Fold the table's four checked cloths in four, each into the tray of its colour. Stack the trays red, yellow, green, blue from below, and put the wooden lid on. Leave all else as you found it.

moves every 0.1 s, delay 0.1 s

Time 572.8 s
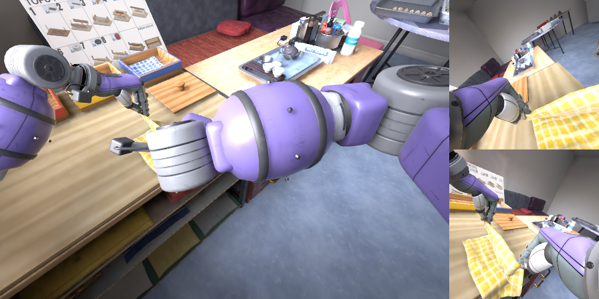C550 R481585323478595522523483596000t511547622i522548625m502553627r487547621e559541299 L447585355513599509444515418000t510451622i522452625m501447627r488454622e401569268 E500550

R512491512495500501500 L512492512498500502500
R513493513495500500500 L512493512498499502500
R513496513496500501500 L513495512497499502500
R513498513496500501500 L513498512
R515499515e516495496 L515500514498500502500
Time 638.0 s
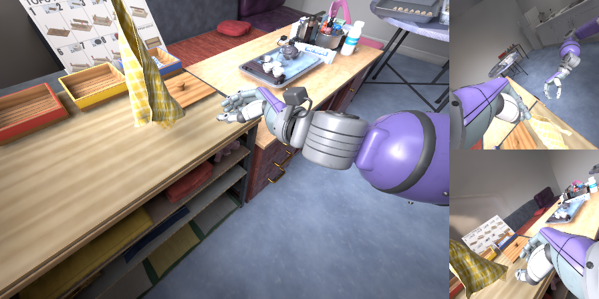C550 R502568334413542524527500596025t515527624i521566625m504567626r488567621e606551270 L459515339509600504409510460000t511444619i520461621m503452626r488453622e399510278 E500550

L500500501500488500500
L500500501500488500500
L499500500501488500500
L500500500501488500500
L500500501500488500500
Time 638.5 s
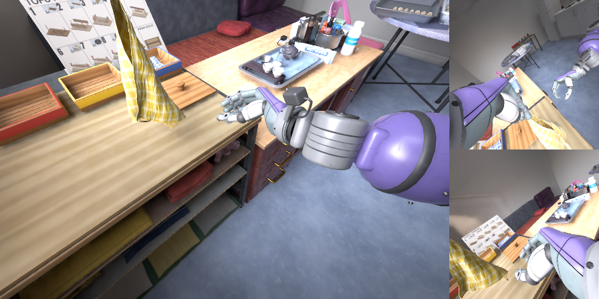C550 R502568334413542524527500596025t515527624i521566625m504567626r488567621e606551270 L458516340508599506420510441000t511444619i520461621m503452626r488453622e396510275 E500550

L500500501500489500500
L500500500500493500500
hold
hold
hold
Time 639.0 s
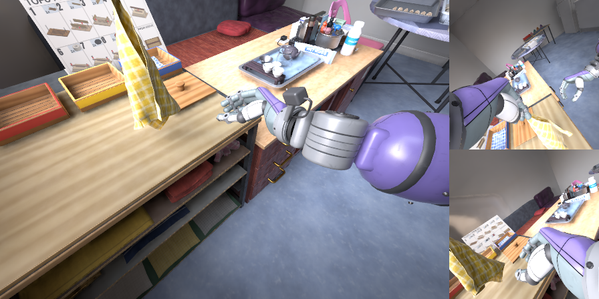C550 R502568334413542524527500596025t515527624i521566625m504567626r488567621e606551270 L458516340507599507430510430000t511444619i520461621m503452626r488453622e395509274 E500550

L500499501500495499500
L500499501500490499500
L500499501500488500500
L500500501501488500500e498494495
L500500500501488500500
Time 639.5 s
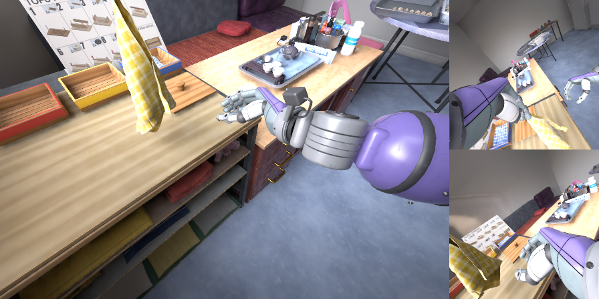C550 R502568334413542524527500596025t515527624i521566625m504567626r488567621e606551270 L458515340507599508438511422000t511444619i520461621m503453626r488453622e395509273 E500550

L500500500500488500500
L500500500500488500500
L500500501501488500500
L500500501501488500500
L500500501500488500500
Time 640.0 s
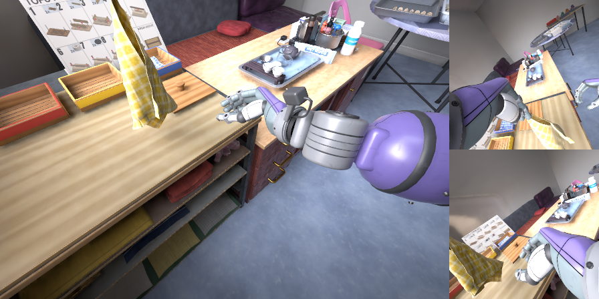C550 R502568334413542524527500596025t515527624i521566625m504567626r488567621e606551270 L458515341505599511456512411000t511444619i520461621m503453626r488453622e394506272 E500550

L501500500500488500500
L501500500500489500500
L500500500500489500500
L500500501500488500500
L500500501501487501500
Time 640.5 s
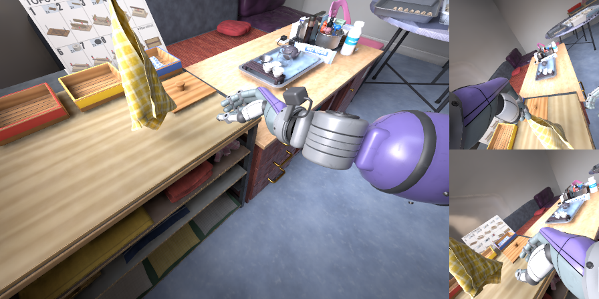C550 R502568334413542524527500596025t515527624i521566625m504567626r488567621e606551270 L458515341503599511475512404000t512444619i520461621m503453626r488453622e396504272 E500550

L501500501501488501500
L501500500500489500500
L500500500500488500500e506499506
L500500501500488500500
L501500501500488500500
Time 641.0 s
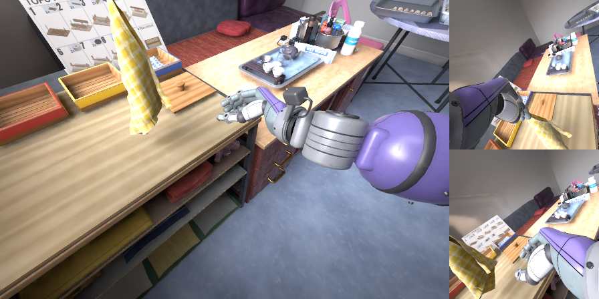C550 R502568334413542524527500596025t515527624i521566625m504567626r488567621e606551270 L458515341500599513497513401000t512443619i520461621m503453626r488453622e399502274 E500550

L500500501501488500500
L500500500501488500500
L500500500500488500500
L500500501500488500500
L501500501500489500500t508475483
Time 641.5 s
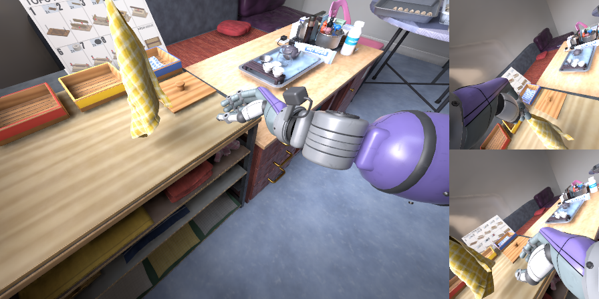C550 R502568334413542524527500596025t515527624i521566625m504567626r488567621e606551270 L458515342498599513518513403000t512443618i520461621m503453626r488453622e402500277 E500550

L501500500500489500500
L500499500500491501500
L500500500501493501500
L500500500500496500500
hold
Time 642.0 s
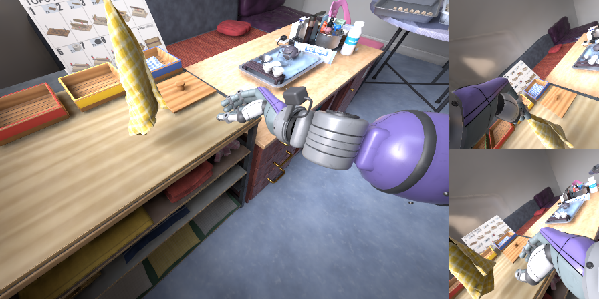C550 R502568334413542524527500596025t515527624i521566625m504567626r488567621e606551270 L458515342495599513535514407000t512443618i520461621m503453626r488453622e406498279 E500550

L500500500500500500500
hold
hold
hold
hold
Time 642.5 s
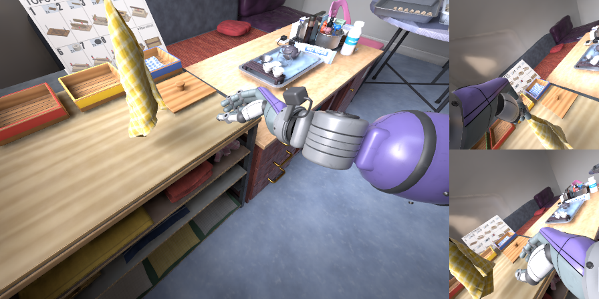C550 R502568334413542524527500596025t515527624i521566625m504567626r488567621e606551270 L458515342495599513536514408000t512443618i520461621m503453626r488453622e407498280 E500550

hold
hold
hold
hold
hold
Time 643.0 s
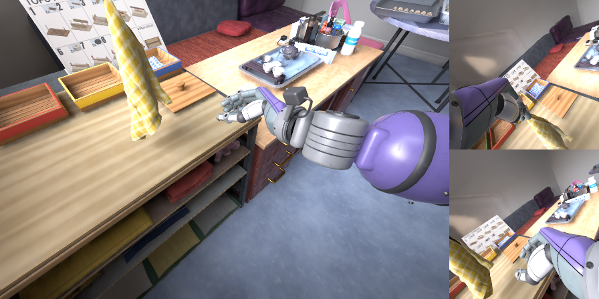C550 R502568334413542524527500596025t515527624i521566625m504567626r488567621e606551270 L458515342495599513536514408000t512443618i520461621m503453626r488453622e407498280 E500550

hold
hold
hold
hold
hold
hold
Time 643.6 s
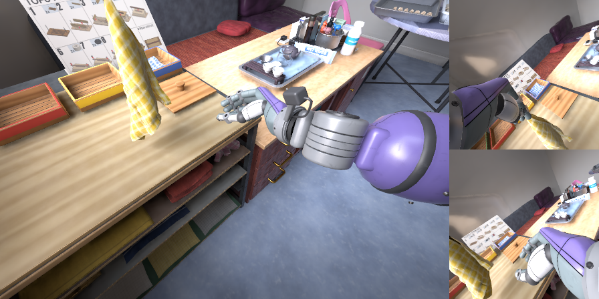C550 R502568334413542524527500596025t515527624i521566625m504567626r488567621e606551270 L458515342495599513536514408000t512443618i520461621m503453626r488453622e407498280 E500550

hold
hold
hold
hold
hold
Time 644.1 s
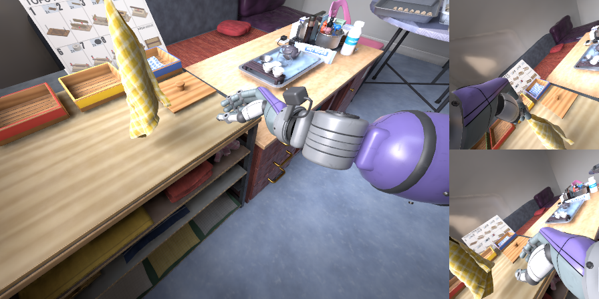C550 R502568334413542524527500596025t515527624i521566625m504567626r488567621e606551270 L458515342495599513536514408000t512443618i520461621m503453626r488453622e407498280 E500550

hold
hold
hold
hold
hold
hold
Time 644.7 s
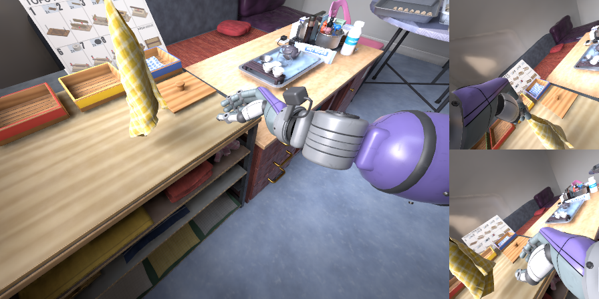C550 R502568334413542524527500596025t515527624i521566625m504567626r488567621e606551270 L458515342495599513536514408000t512443618i520461621m503453626r488453622e407498280 E500550

hold
hold
hold
hold
hold
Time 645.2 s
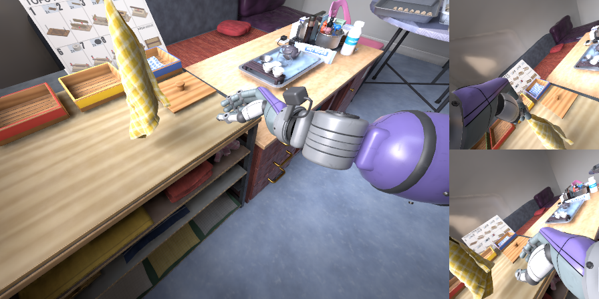C550 R502568334413542524527500596025t515527624i521566625m504567626r488567621e606551270 L458515342495599513536514408000t512443618i520461621m503453626r488453622e407498280 E500550

hold
hold
hold
hold
hold
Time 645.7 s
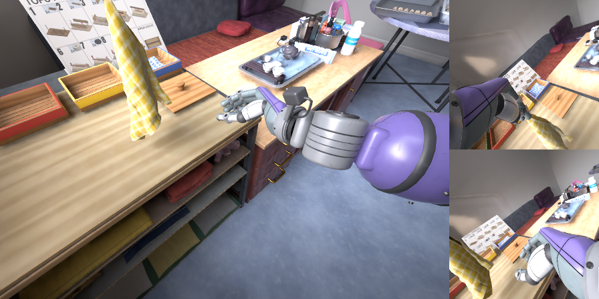C550 R502568334413542524527500596025t515527624i521566625m504567626r488567621e606551270 L458515342495599513536514408000t512443618i520461621m503453626r488453622e407498280 E500550

hold
hold
hold
hold
hold
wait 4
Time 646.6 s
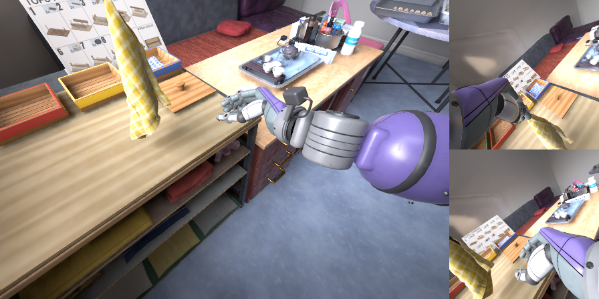C550 R502568334413542524527500596025t515527624i521566625m504567626r488567621e606551270 L458515342495599513536514408000t512443618i520461621m503453626r488453622e407498280 E500550

hold
hold
hold
hold
hold
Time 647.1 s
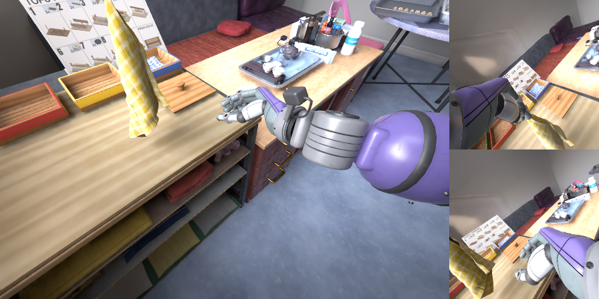C550 R502568334413542524527500596025t515527624i521566625m504567626r488567621e606551270 L458515342495599513536514408000t512443618i520461621m503453626r488453622e407498280 E500550

hold
hold
hold
R490499500500501501500
R480497501501503503500
R468495501502505506500
